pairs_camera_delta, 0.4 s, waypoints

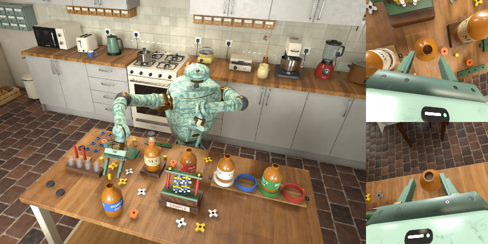R -346 253 1199, -18 97 -16, -97 -15 18, 62. L 54 119 1432, -28 92 26, -75 -38 54, 62. Base. Camera 1106, 2 -84 -54

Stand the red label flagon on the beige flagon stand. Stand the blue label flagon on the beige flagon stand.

R: position x=-10 y=+40 z=-4 | L: position x=-19 y=+33 z=-1 rotation rx=+0.1 ry=+0.3 rz=-0.4 | base forward=+0 left=+0 turn_left=+0.0
